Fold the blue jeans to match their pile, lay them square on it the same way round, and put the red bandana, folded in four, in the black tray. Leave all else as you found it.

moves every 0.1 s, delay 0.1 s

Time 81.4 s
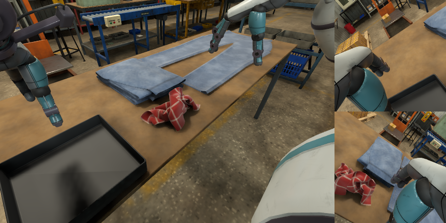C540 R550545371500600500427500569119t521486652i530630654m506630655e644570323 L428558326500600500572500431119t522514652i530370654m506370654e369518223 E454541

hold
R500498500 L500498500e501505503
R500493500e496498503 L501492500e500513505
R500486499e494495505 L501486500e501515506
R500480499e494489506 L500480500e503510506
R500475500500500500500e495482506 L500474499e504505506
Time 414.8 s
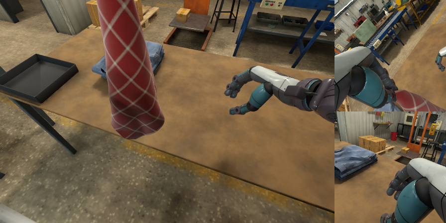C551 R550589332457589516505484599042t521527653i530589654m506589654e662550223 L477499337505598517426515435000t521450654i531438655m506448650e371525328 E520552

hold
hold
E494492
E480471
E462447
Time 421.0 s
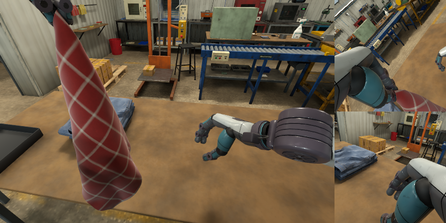C535 R529595337455589507485484598042t521527653i530589654m506589654e660555252 L456505327501598518440515421000t521450654i531438655m506448650e354530298 E509536

hold
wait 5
R502500500 L502500503500502500500
R503500500500499500500 L505499506500505500500
R506500500501499501500 L509499509500509500500
R508499500501498501500 L511499511500512500500
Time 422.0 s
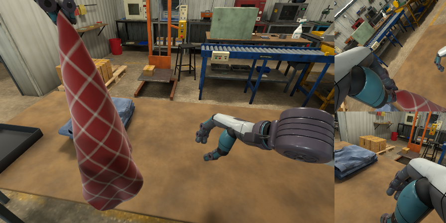C535 R530595337454589507485484598042t521527653i530589654m506589654e660555252 L458504329502598518436515424000t521450654i531438655m506448650e355531299 E509536

R509499500501498501500 L513499513500513500500
R509499500500498501500 L513498514500514499500
R509500500500498501500 L513499514500514499500
R509500500501498502500 L513500515500515500500
R509499500501498501500 L514499515500515500500
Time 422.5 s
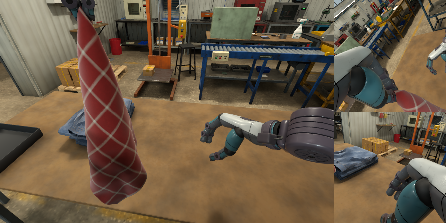C535 R534594336453588507482483597042t521527653i530589654m506589654e663554246 L464504335506598517420515441000t521450654i531438655m506448650e360535304 E509536

R510499500501498501500 L515499515500515500500
R509499501500498501500 L515499515500514499500
R508500501500498502500 L514500514500514499500
R509500501501498501500 L513500514500514500500
R509500501501498501500 L514500515500515500500
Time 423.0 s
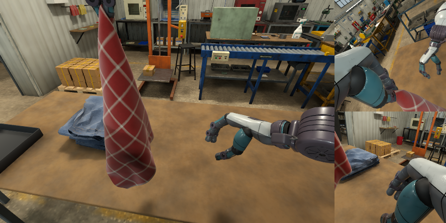C535 R538594337450587506479481596042t521527653i530589654m506589654e664553241 L472503342510598515408515464000t520450654i531438655m506448650e368538312 E509536

R509499501501498501500 L515500514500515500500
R508499501500497502500 L515500515500514500500
R508499501 L515500515500514500500
R508499501501498501500 L514500515500515500500e519501513
R509500502501498501500 L514501514500515500500e522501514
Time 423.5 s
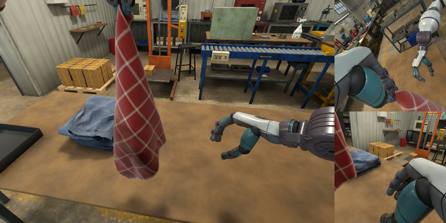C535 R543593337449586505475480595042t521527653i530589654m506589654e666552237 L479503350514598511402515489000t520450654i531438655m506447650e379541321 E509536

R509500502501497502500 L514501514500514500500e523501514
R508499502 L516501514500514500500
R508499503501498501500 L515501515500514500500
R508499503501498501500 L515500515500515500500
R508499503501497502500 L515501515500515500500
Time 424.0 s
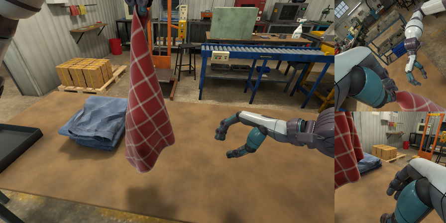C535 R547593338447585504472477593042t521527653i530589654m506589654e667551233 L487504357516598507402515514000t520449654i531438655m506447650e390541328 E509536

R508499503 L516501514500515500500
R508499503500498501500 L515502514501514500500
R508499503500498501500 L514501513501513500500e518489507
R507499503501498501500 L513501512500512500500e512484504
R505499502501498501500 L510500510500510501500e511487503
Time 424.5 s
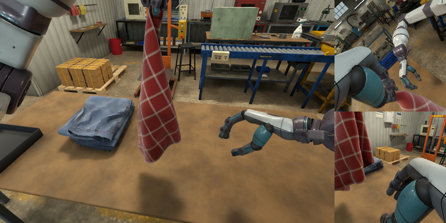C535 R551592340445583503469476592042t521527653i530589654m506589654e667551231 L494504364518598504409515538000t520449654i531438655m506447650e403540333 E509536

R503500501 L508501507500507500500e512494504
L505501504500504500500
L502500502
R500500500
hold
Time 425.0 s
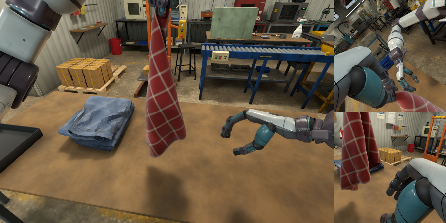C535 R552593340444583503468475591042t521527653i530589654m506589654e667551230 L497505367518598501413515546000t520449654i531438655m506447650e408536335 E509536

hold
hold
hold
hold
hold
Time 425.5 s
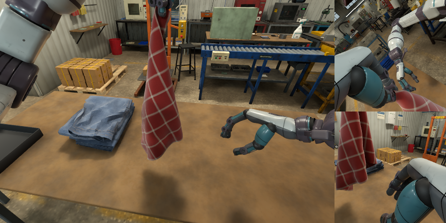C535 R552592340444583503468475591042t521527653i530589654m506589654e667551230 L497505367518598502412515546000t520449654i531438655m506447650e408536335 E509536

hold
hold
hold
hold
hold
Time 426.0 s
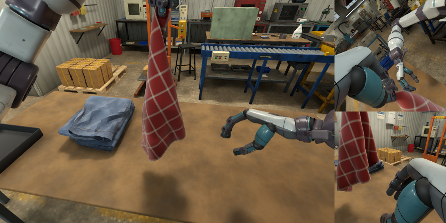C535 R552592340444583503468475591042t521527653i530589654m506589654e667551230 L497505367518598502412515546000t520449654i531438655m506447650e408536335 E509536

hold
hold
hold
hold
hold
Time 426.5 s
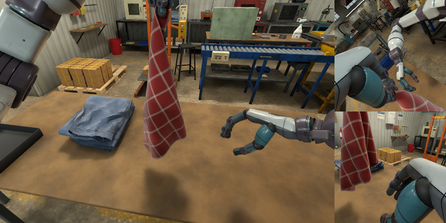C535 R552592340444583503468475591042t521527653i530589654m506589654e667551230 L497505367518598502412515546000t520449654i531438655m506447650e408536335 E509536

hold
hold
hold
hold
hold
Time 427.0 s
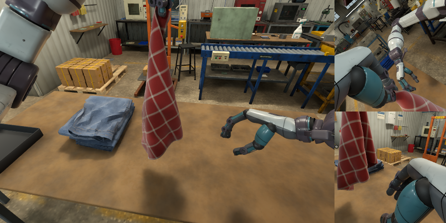C535 R552592340444583503468475591042t521527653i530589654m506589654e667551230 L497505367518598502412515546000t520449654i531438655m506447650e408536335 E509536

hold
hold
hold
hold
hold
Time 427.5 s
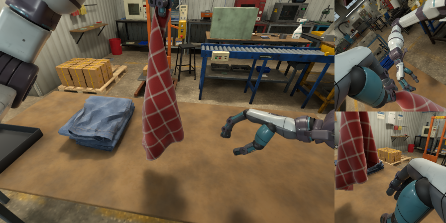C535 R552592340444583503468475591042t521527653i530589654m506589654e667551230 L497505367518598502412515546000t520449654i531438655m506447650e408536335 E509536

hold
hold
hold
hold
hold
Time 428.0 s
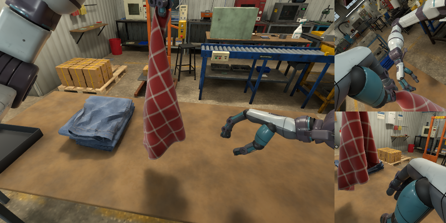C535 R552592340444583503468475591042t521527653i530589654m506589654e667551230 L497505367518598502412515546000t520449654i531438655m506447650e408536335 E509536

hold
hold
hold
hold
hold
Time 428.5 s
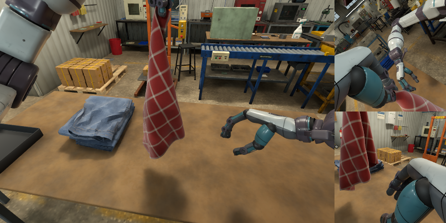C535 R552592340444583503468475591042t521527653i530589654m506589654e667551230 L497505367518598502412515546000t520449654i531438655m506447650e408536335 E509536

hold
hold
hold
hold
hold
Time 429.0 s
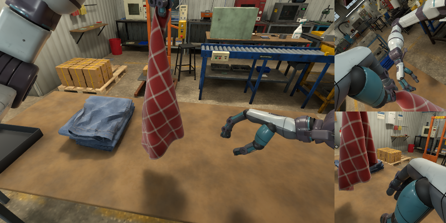C535 R552592340444583503468475591042t521527653i530589654m506589654e667551230 L497505367518598502412515546000t520449654i531438655m506447650e408536335 E509536

hold
hold
hold
hold
hold
